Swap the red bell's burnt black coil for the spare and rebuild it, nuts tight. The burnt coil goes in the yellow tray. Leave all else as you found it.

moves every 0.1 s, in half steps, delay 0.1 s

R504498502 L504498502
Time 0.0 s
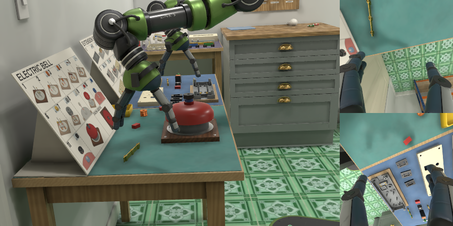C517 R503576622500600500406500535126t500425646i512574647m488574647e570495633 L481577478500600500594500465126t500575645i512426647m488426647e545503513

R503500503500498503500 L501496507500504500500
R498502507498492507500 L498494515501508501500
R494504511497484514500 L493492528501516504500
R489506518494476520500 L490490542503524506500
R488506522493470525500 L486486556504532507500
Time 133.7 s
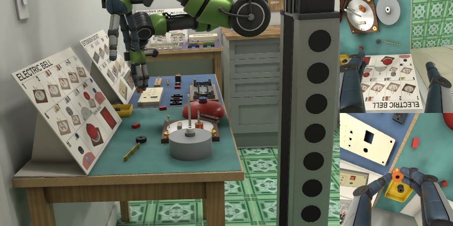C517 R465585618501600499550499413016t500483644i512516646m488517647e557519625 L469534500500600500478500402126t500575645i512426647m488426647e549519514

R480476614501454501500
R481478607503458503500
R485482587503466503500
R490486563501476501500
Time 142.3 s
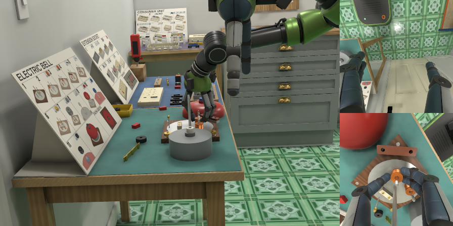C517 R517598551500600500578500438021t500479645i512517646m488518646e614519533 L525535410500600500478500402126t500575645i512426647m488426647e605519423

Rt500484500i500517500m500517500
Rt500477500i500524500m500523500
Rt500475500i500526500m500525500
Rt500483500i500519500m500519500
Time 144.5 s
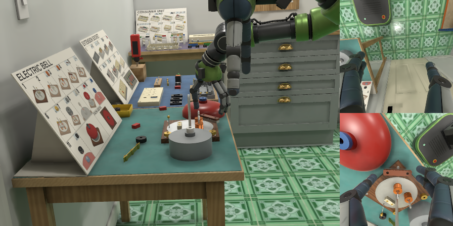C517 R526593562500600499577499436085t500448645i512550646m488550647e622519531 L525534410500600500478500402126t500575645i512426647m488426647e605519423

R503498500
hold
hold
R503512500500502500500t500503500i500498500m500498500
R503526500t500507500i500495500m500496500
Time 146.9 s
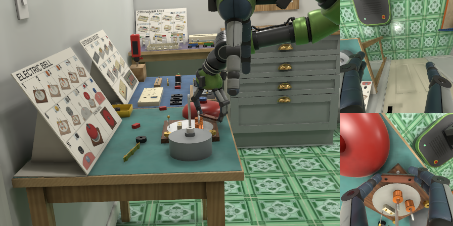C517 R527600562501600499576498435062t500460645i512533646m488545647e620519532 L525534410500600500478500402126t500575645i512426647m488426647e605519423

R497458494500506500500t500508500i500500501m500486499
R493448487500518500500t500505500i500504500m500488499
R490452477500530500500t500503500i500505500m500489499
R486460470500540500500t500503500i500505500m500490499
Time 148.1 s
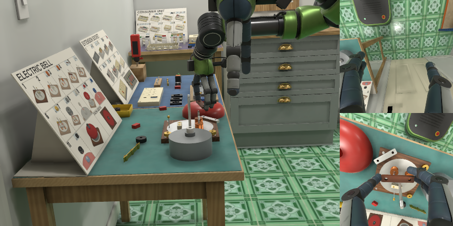C517 R520585550500600499530499405061t500460645i512531646m488545647e613519533 L525534410500600500478500402126t500575645i512426647m488426647e605519423

R487502471499538499500t500503500i500505501m500490500
R491522481499526499500t500503500m500491500
R498530491t500505500i500502500m500489500
R502524496t500509499i500498499m500487499
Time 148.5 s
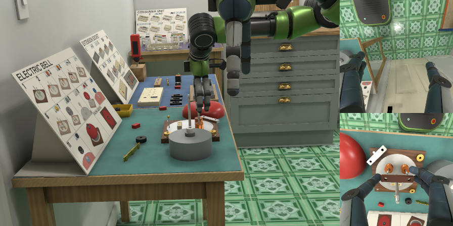C517 R518586545500600498510498401065t500458646i512535647m488544647e606519533 L525535409500600500478500402126t500575645i512426647m488426647e605519423

Rt500513498i500495499m500484498
Rt500515498i500494499m500484498
Rt500513498m500485498
Rt500509499i500499500m500486499
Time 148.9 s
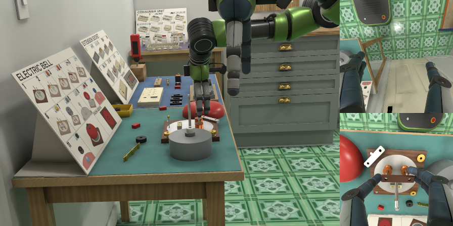C517 R518588545500600498509498400062t500460645i512532646m488545647e605519533 L525534410500600500478500402126t500575645i512426647m488426647e605519423

R501500501t500505500i500504501m500488500
R501506501t500503500i500506501m500489500
R503512503501498501500t500502500m500490499
R503518503i500504500m500491500
R504518502t500506500i500500499m500488499
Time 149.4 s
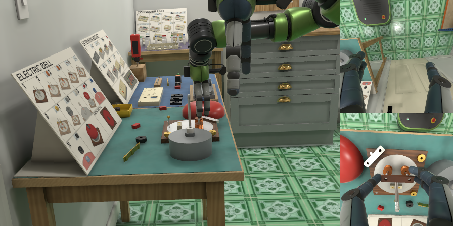C517 R518589545501600498509498400063t500459645i512534647m488545647e605519533 L525534410500600500478500402126t500575645i512426647m488426647e605519423

R503512500t500510499i500497499m500486499
Rt500514498i500493499m500483498
hold
Rt500512499i500497500m500485499
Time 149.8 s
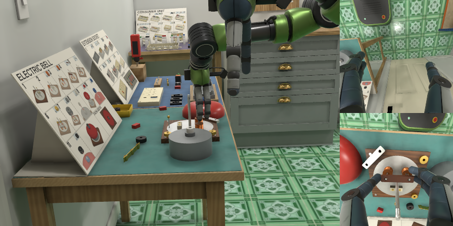C517 R518591545500600499510499400063t500459645i512534646m488544647e605519533 L525534410500600500478500402126t500575645i512426647m488426647e605519423

Rt500508499i500501500m500487499
Rt500506500i500504501m500489500
R503506500t500503500i500506501m500490500
R503516500t500502500m500491499
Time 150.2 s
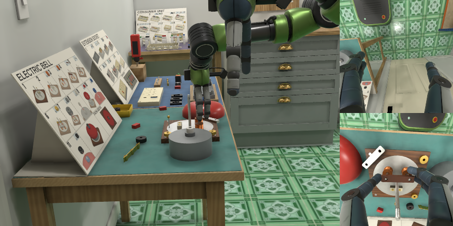C517 R518591545500600499510499400062t500460645i512532646m488545647e605519533 L525534410500600500478500402126t500575645i512426647m488426647e605519423

R503524500t500503500i500504500
R500526500t500507500i500500499m500488499
R500522500t500511499i500496499m500486499
Rt500515498i500493499m500484499
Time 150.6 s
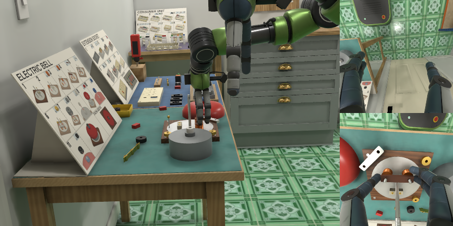C517 R518595545500600499510499400064t500458645i512536646m488544646e604519533 L525534410500600500478500402126t500575645i512426647m488426647e605519423

Rt500514498
Rt500511499i500498500m500486499
Rt500508499i500502500m500488499
Rt500505500i500505501m500489500
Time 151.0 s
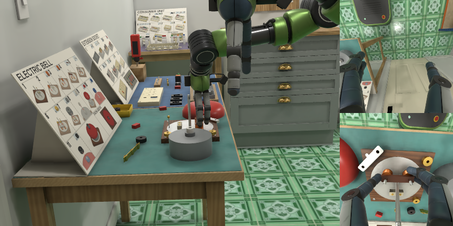C517 R518596545500600499510499400061t500460645i512530645m488545646e604519533 L525534410500600500478500402126t500575645i512426647m488426647e605519423

Rt500503500i500503501m500492500
Rt500501500i500499500m500497500
Rt500499500m500501500
R503502500t500499500i500499499m500502500
Rt500497500i500502500m500503500
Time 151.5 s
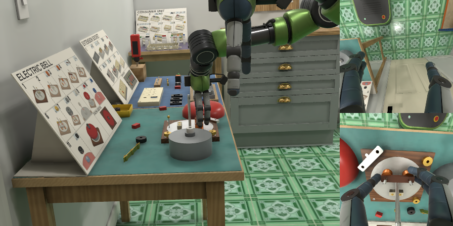C517 R518596545500600499510499400064t500458645i512532646m488546646e604519533 L525535409500600500478500402126t500575645i512426647m488426647e605519423

Rt500496500i500504500m500504500
Rt500489500i500518501m500511500
Rt500491500m500508500
Rt500494500m500504500
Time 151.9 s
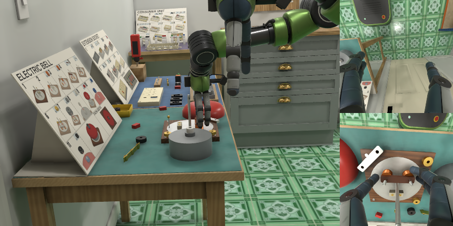C517 R518596545500600499510499400073t500453645i512537646m488551647e604519533 L525534410500600500478500402126t500575645i512426647m488426647e605519423

Ri500506500m500497500
R503496500i500503500m500495500
R503482500m500496500
R501466501
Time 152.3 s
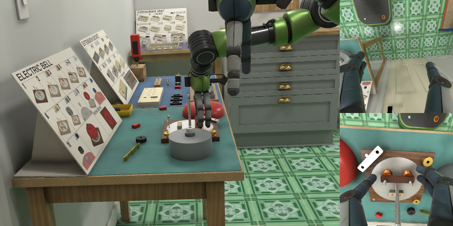C517 R518596545500600499510499400086t500448645i512550647m488552647e604519533 L525534410500600500478500402126t500575645i512426647m488426647e605519423

R504452504500494500500
R508448512500484500500
R513466520500472500500
R516488529500462500500
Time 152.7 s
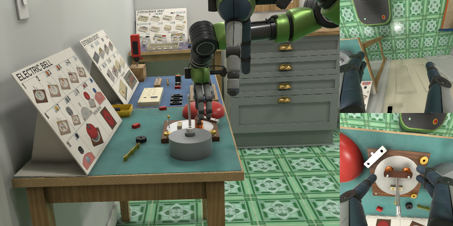C517 R519589546500600499514499401086t500448645i512551647m488551647e606519533 L525535410500600500478500402126t500575645i512426647m488426647e605519423

R518508535500454500500
R518514538500452500500
R518516535501452501500
R517516533501454501500
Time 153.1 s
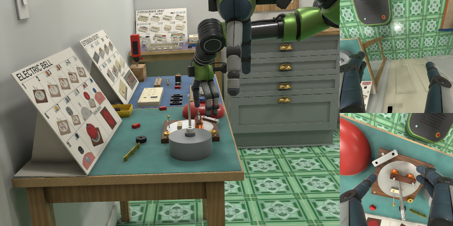C517 R521590552501600498538498408086t500448645i512551647m488551647e612519533 L525534410500600500478500402126t500575645i512426647m488426647e605519423

R518516535501454501500
R518516535500454500500
R520516536500454500500
R517516533501456501500
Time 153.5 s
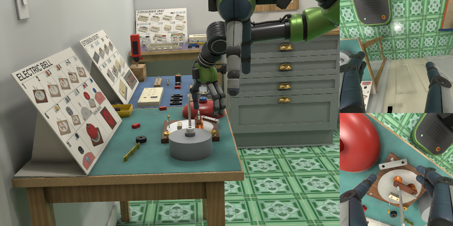C517 R524592556501600499558498419086t500448645i512551647m488551647e617519533 L525534410500600500478500402126t500575645i512426647m488426647e605519423

R516512529500462503500
R513510520500472503500
hold
R504502504501492501500
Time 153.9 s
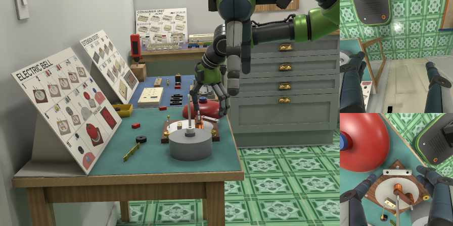C517 R526595562501600499576499434086t500448645i512551647m488551647e621519532 L525534410500600500478500402126t500575645i512426647m488426647e605519423

hold
hold
hold
R504512499499502499500t500501500m500499500
R504524499t500505500i500497500m500496500
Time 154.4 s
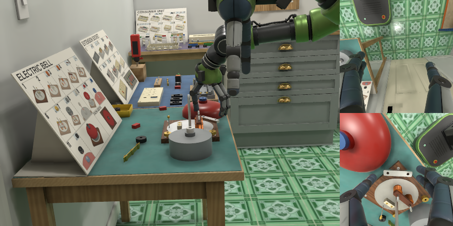C517 R526595562501600500577499436086t500448645i512551647m488551647e621519531 L525534410500600500478500402126t500575645i512426647m488426647e605519423

R504534499t500501500i500499500m500499500
R503536500t500506500i500495500m500495500
R501526499t500499500i500499500m500501500
Ri500501500m500501500
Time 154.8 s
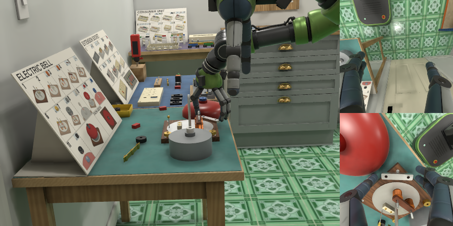C517 R527600562501600499576498436082t500450645i512549647m488549646e620519532 L525534410500600500478500402126t500575645i512426647m488426647e605519423

Ri500502500m500502500
hold
hold
Rt500505500i500496500m500496500
Ri500490500m500490500
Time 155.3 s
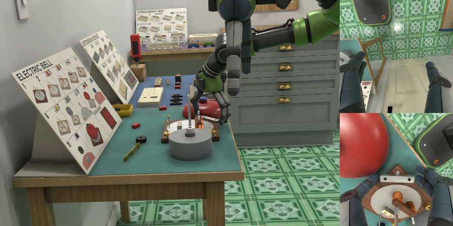C517 R527602562501600499576498436082t500450645i512549647m488549647e620519532 L525534410500600500478500402126t500575645i512426647m488426647e605519423

Rt500506500m500495500
Rt500505500i500495500m500495500
Rt500505500i500497500m500502500
Rm500497500
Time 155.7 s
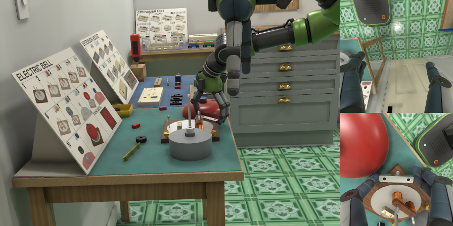C517 R527602562501600499576498436070t500455645i512541647m488544647e620519532 L525534410500600500478500402126t500575645i512426647m488426647e605519423

Rt500508500i500494500m500492500
Rt500513499i500490499m500485499
R501496501i500490499
R501482501t500515498i500491498m500483498
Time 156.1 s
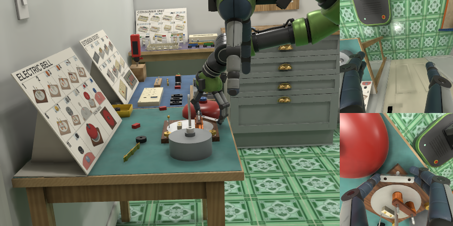C517 R527602562501600499576498436063t500459645i512534646m488544647e620519532 L525534410500600500478500402126t500575645i512426647m488426647e605519423

R501464499500502500500t500512498i500495499m500485499
R498450491500512500500t500509499i500499500m500487499
R494446481500524500500t500505500i500504501m500489500
R488452473500536500500t500503500i500505501m500490499
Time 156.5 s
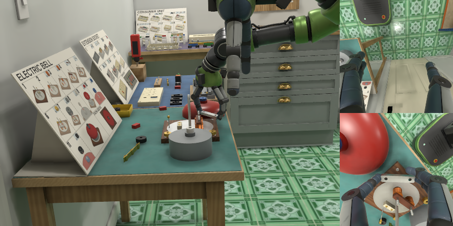C517 R526596561501600499574498433060t500460645i512528645m488545647e621519532 L525534410500600500478500402126t500575645i512426647m488426647e605519423

R483460467500544500500t500502500i500505501m500491500
R482466465500548500500i500504501m500492500
R482470465500548500500i500502500m500492500
R484472465500546500500t500507499i500499499m500488499
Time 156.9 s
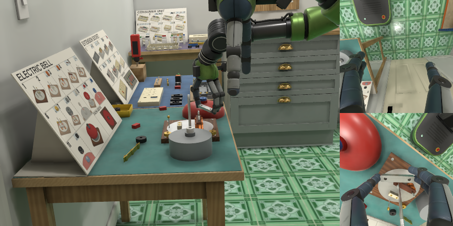C517 R524590556501600499557498418064t500458645i512534647m488544647e619519533 L525534410500600500478500402126t500575645i512426647m488426647e605519423

R483474467500546500500t500510499i500496499m500486499
R483474464500546500500t500511499m500485499
R483474464500548500500t500510499m500487499
R483478464500548500500t500508499i500500501m500488499
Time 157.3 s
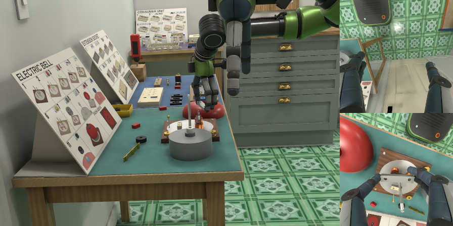C517 R521586551500600499536499407062t500459645i512531646m488544647e613519533 L525534410500600500478500402126t500575645i512426647m488426647e605519423

R484488468500544500500t500505499i500502500m500490499
R490508477499532499500t500504500i500503500m500491499
R493526487t500503500i500503500m500492499
R499526493499508499500i500503500
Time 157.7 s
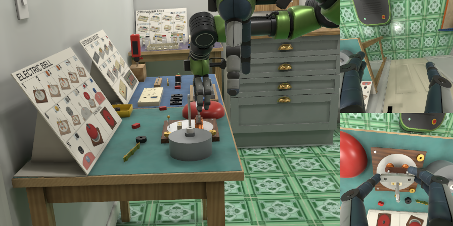C517 R518585546500600499511499401063t500458645i512533646m488544647e607519533 L525535409500600500478500402126t500575645i512426647m488426647e605519423

Rt500506500i500501500m500489499
Rt500509499i500497500m500487499
R503500500t500511499i500495500m500486499
hold
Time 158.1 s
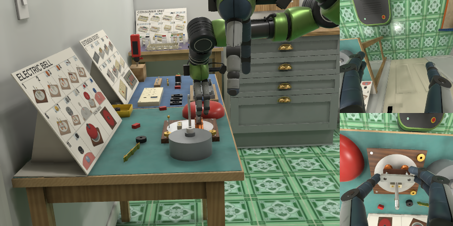C517 R518588545500600498509498400064t500458645i512534646m488544646e605519533 L525534410500600500478500402126t500575645i512426647m488426647e605519423

Rt500510499i500498499m500488499
R501504501500498500500t500506500i500502500m500490500
R501510501501496501500t500504500i500504500m500491500
R501516501t500503500i500505501m500492500
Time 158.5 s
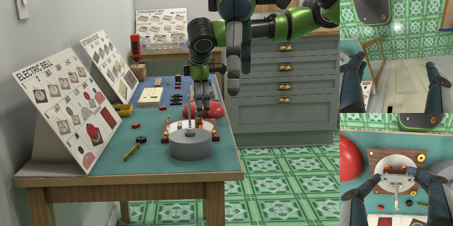C517 R518588545500600498509498400062t500459645i512531646m488544647e605519533 L525534410500600500478500402126t500575645i512426647m488426647e605519423

R501520499
R503518500t500506499i500501500m500489499
R501510499t500510499i500496499m500486499
Rt500511499i500495499m500485499
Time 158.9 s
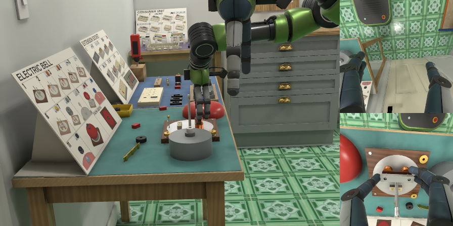C517 R518591545500600499511499401064t500458645i512534646m488544647e605519533 L525534410500600500478500402126t500575645i512426647m488426647e605519423

hold
Rt500509499i500499500m500488499
Rt500506500i500502501m500490500
R503500500t500504500i500504501m500492500
R503506500t500503500i500504501
R503514500t500503500i500503500
